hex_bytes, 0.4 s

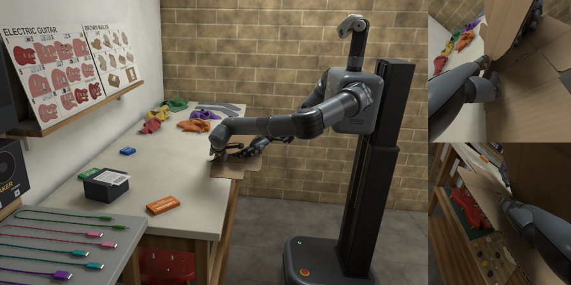R 202 664 1437, -25 96 -12, -86 -28 -43, 30, tips 57 103 74, 33 144 95, 6 154 99, -22 145 96. L 38 622 1272, -1 100 3, 5 3 -100, 51, tips 34 -84 92, 34 -150 86, 6 -153 102, -22 -146 96. Base. Camera 1465, 1 37 93, 100 -2 0

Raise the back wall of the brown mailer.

800800800800800800D8E8008008008008008008007F48117FD7F28148047F585D7E47F880090880881580580C78977A80080780E800800800801800805
